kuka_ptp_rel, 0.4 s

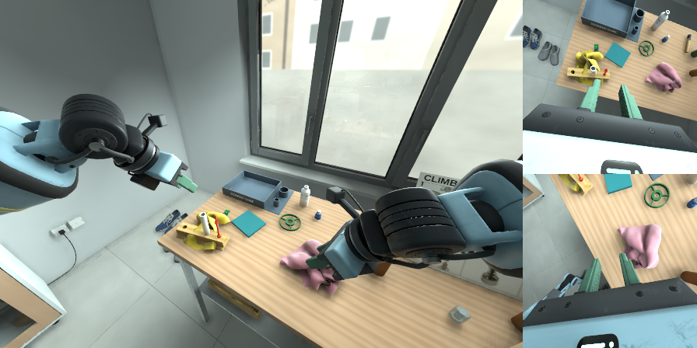R joints 142 49 -114 135 -101 54 48, 423 -122 217, 36 33 -87, 69 -73 1, 34. L joints 117 50 -71 113 -100 82 38, 545 189 320, 50 -24 -83, -43 -91 1, 34. Torso joints 433. Base. Camera 189 2 566, 86 0 -52, 0 -100 0

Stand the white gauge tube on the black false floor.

R: PTP_REL {A1 0.02, A2 0.02, A3 0.00, A4 0.05, A5 -0.02, A6 0.01, A7 0.03}
L: PTP_REL {A1 0.01, A2 0.01, A3 0.01, A4 0.05, A5 0.00, A6 0.02, A7 0.04}
SET_base({forward -1.2, left 49.7, turn_left 5.74})
